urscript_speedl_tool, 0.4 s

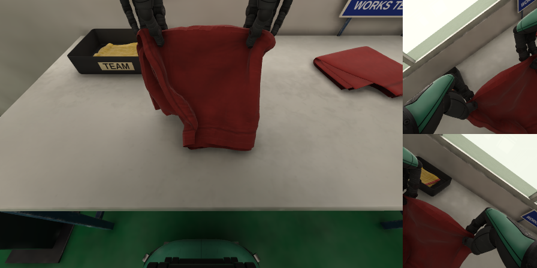R 94 134 329, -13 99 3, -1 -4 100, 2, tips 16 32 124, 22 49 125, 5 49 125, -13 49 122, -28 49 109. L -81 134 330, 13 99 3, -9 4 -100, 2, tips 18 -35 124, 22 -52 126, 5 -51 125, -13 -49 122, -28 -49 109. Base. Head 0 38. Camera 1151, 0 81 58, 100 0 0

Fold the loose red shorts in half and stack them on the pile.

speedl(in_tool([-0.011, 0.000, -0.085, -0.03, 0.00, -0.06]), a=5) # right
rq_move(255) # right
set_thumb([0.000, 0.000, 0.000]) # right
set_index([0.000, 0.000, 0.000]) # right
set_middle([0.000, 0.000, 0.000]) # right
set_ring([0.000, 0.000, 0.000]) # right
set_little([0.000, 0.000, 0.000]) # right
speedl(in_tool([0.032, 0.001, -0.080, 0.04, 0.00, -0.06]), a=5) # left
rq_move(255) # left
set_thumb([0.000, 0.000, 0.000]) # left
set_index([0.000, 0.000, 0.000]) # left
set_middle([0.000, 0.003, 0.000]) # left
set_ring([0.000, 0.000, 0.000]) # left
set_little([0.000, 0.000, 0.000]) # left
set_base([0.000, 0.000, 0.000])
set_head([0.00, 0.00])
